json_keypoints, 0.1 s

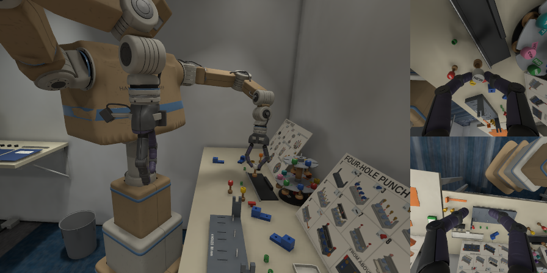R 347 -253 1097, 0 0 -100, -57 82 0, 38, tips 0 -27 146, 0 27 147. L 372 353 916, 3 -21 -98, 99 12 1, 18, tips 0 17 145, 0 -18 146. Base. Camera 681 -545 1291, -53 81 -26, 83 55 1
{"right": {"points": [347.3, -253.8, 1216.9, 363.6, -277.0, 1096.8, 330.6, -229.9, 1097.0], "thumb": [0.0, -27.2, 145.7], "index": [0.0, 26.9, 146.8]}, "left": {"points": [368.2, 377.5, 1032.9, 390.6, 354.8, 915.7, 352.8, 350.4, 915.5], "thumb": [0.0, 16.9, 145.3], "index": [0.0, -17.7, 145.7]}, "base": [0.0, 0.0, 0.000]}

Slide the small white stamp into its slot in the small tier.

{"right": {"points": [347.4, -253.7, 1216.9, 363.8, -276.9, 1096.8, 330.7, -229.8, 1097.0], "index": [0.0, 27.5, 146.8]}, "left": {"points": [402.4, 397.3, 1072.2, 424.3, 380.0, 954.9, 403.3, 369.8, 954.8], "thumb": [0.0, 4.4, 140.6], "index": [0.0, -0.1, 138.7]}, "base": [0.0, -0.1, 0.000]}
